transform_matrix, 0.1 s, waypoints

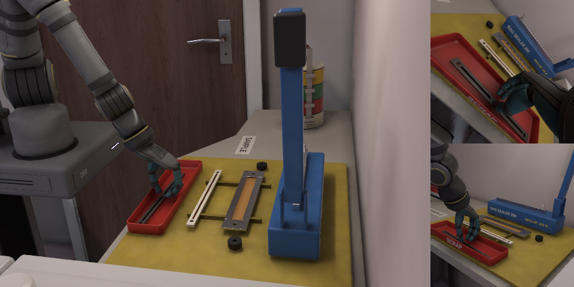R 366 -44 37, -16 0 -99, 99 1 -16, 13, tips 13 29 103, 18 54 104, 4 54 104. Base. Camera 716 -824 491, -26 89 -39, 97 25 -7
matrix: -0.009 0.987 -0.158 0.366 1.000 0.009 0.003 -0.044 0.004 -0.158 -0.987 0.037; gripper: 0.013; thumb: 0.013 0.029 0.103; index: 0.018 0.054 0.104; middle: 0.004 0.054 0.104
base: 0.000 0.000 0.000

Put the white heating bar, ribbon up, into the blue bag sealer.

matrix: -0.003 0.988 -0.157 0.381 1.000 0.003 -0.004 -0.041 -0.003 -0.157 -0.988 0.066; gripper: 0.014; thumb: 0.013 0.026 0.104; index: 0.018 0.055 0.105; middle: 0.004 0.055 0.105
base: 0.000 0.000 0.001
